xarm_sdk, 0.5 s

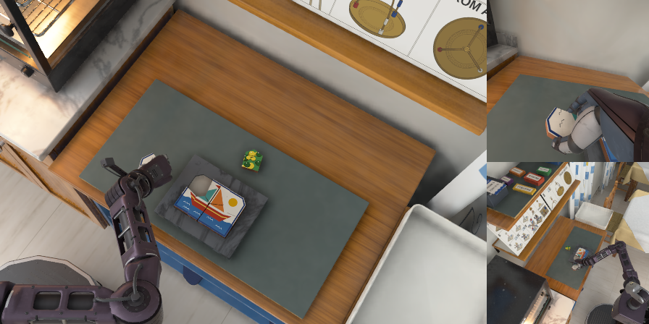R 526 -216 87, 17 39 -91, 91 -40 0, 29, tips 12 10 104, 12 65 105, 6 38 53, -9 36 47, -18 35 42. Base. Camera 196 -644 1402, 33 17 -93, 53 -85 3
arm.set_servo_cartesian([526.4, -215.8, 87.2, 179.9, -25.1, 66.2])
arm.set_gripper_position(306)
arm.move_thumb(12.0, 9.9, 104.2)
arm.move_index(12.1, 65.0, 105.1)
arm.move_middle(5.6, 38.2, 53.1)
arm.move_ring(-8.9, 36.3, 47.3)
arm.move_little(-18.4, 35.4, 42.4)
base.move(0.0, 0.0, 0.0)

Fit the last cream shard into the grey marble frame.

arm.set_servo_cartesian([550.8, -275.7, 79.6, 179.7, -24.8, 27.7])
arm.set_gripper_position(147)
arm.move_thumb(12.8, 25.9, 102.3)
arm.move_index(13.9, 49.3, 102.4)
arm.move_middle(5.6, 38.2, 53.0)
arm.move_ring(-9.1, 36.5, 47.2)
arm.move_little(-18.1, 35.4, 42.3)
